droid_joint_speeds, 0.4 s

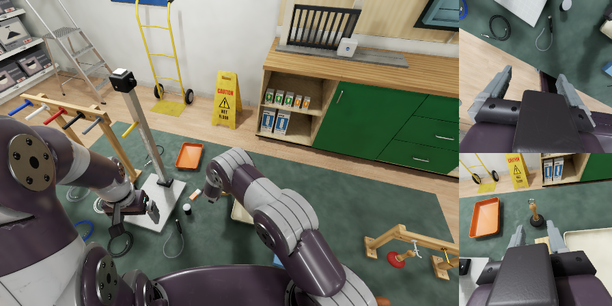R joints -34 62 22 78 57 -45 -18, 590 6 133, 81 -17 -56, -21 -98 0, 46. L joints 15 1 11 138 -1 30 -15, 288 253 315, 0 0 -100, 0 -100 0, 94. Torso joints 806. Base. Camera 20 -1 900, 66 -3 -75, -4 -100 0

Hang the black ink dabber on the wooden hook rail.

[0.05, 0.28, -0.12, -0.28, 0.10, 0.13, -0.16, 0.51, 0.00, -0.01, 0.00, 0.01, 0.00, 0.00, 0.00, 0.00, 0.000, 0.000, 0.000, 0.000]
